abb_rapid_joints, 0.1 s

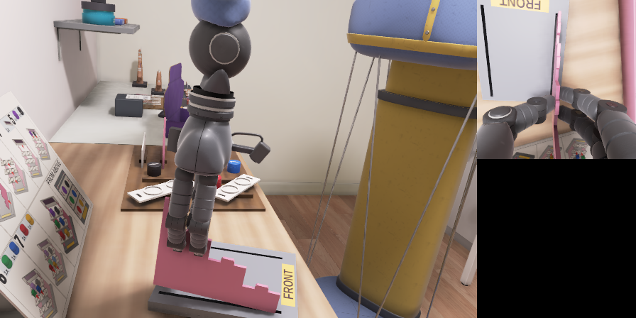R joints 80 7 -102 62 -71 -8 107, 908 63 905, 10 0 -100, 77 63 7, 0, tips 0 -12 176, 15 10 177, -15 9 177. Torso joints 882. Base. Camera 1212 423 1198, -69 -64 -34, -71 70 10
MoveAbsJ [80.2,6.6,-101.8,62.2,-71.0,-7.7,106.8], vmax, fine, tool0;
g_MoveTo 0.0;
Set_thumb [0.0,-11.6,175.6];
Set_index [15.2,9.8,177.4];
Set_middle [-15.2,9.4,177.3];
Set_torso [882.0];
Set_base [0.0,0.0,0.0];

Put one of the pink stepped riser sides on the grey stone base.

MoveAbsJ [80.0,6.7,-101.8,62.3,-70.8,-7.9,106.9], vmax, fine, tool0;
Set_thumb [0.0,11.7,163.2];
Set_index [15.2,-7.9,168.8];
Set_middle [-15.2,-8.5,169.3];
